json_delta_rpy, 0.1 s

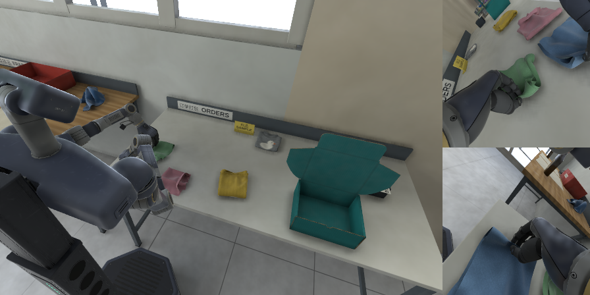R 402 140 21, 0 0 -100, 1 100 0, 1, tips 16 40 122, 21 56 124, 4 56 125, -13 53 122, -27 55 110. L 603 137 20, 0 0 -100, 1 100 0, 2, tips 16 -41 123, 21 -58 125, 4 -57 125, -12 -54 121, -28 -56 109. Base. Camera -241 -566 923, 72 22 -66, 33 -94 4

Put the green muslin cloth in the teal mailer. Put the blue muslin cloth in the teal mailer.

{"right": {"position": {"x": -0.1, "y": 0.8, "z": 1.0}, "grip": 0.00, "middle": {"middle_x": 0.0, "middle_y": -1.3, "middle_z": 0.1}}, "left": {"position": {"x": 0.4, "y": -0.3, "z": 1.5}, "grip": 0.00, "thumb": {"thumb_x": -0.1, "thumb_y": -1.0, "thumb_z": 0.1}}}
